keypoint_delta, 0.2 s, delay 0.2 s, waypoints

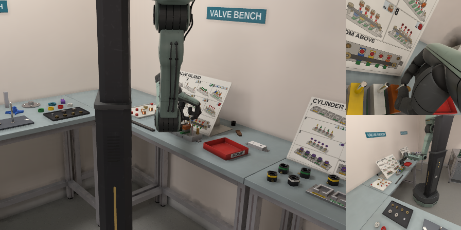R 106 582 1693, 9 100 -4, 98 -8 17, 0, tips 22 42 128, 25 67 131, 8 54 76, -13 52 68. Base. Camera 666, 1 31 95, 100 -3 0

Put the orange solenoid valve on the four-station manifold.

R500500500491501499509499501t500495500i499509499m500499508r500497507 B500500500
